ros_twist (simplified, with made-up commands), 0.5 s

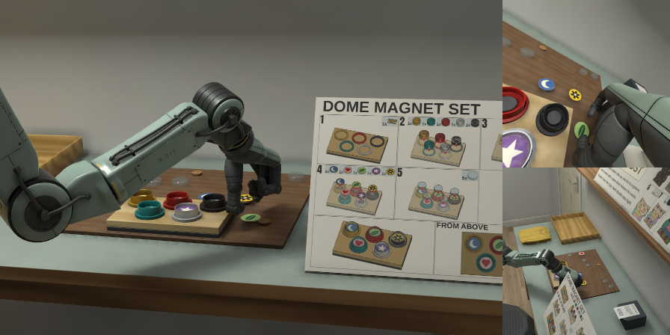R 538 -330 33, 0 1 -100, 97 -26 0, 25, tips 22 25 129, 22 88 130, 8 52 89, -13 48 79. Base. Camera -882 -771 622, 90 28 -32, 28 -96 -3

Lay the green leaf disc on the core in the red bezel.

twist: {linear: {x: 0.001, y: -0.006, z: -0.027}, angular: {x: 0.00, y: 0.01, z: 0.04}}
gripper: {position: 0.026}
thumb: {thumb_x: 0.000, thumb_y: 0.000, thumb_z: 0.000}
index: {index_x: 0.000, index_y: 0.000, index_z: 0.000}
middle: {middle_x: 0.000, middle_y: 0.000, middle_z: 0.000}
ring: {ring_x: 0.000, ring_y: 0.000, ring_z: 0.000}
cmd_vel: {linear: {x: 0.000, y: 0.000}, angular: {z: 0.000}}
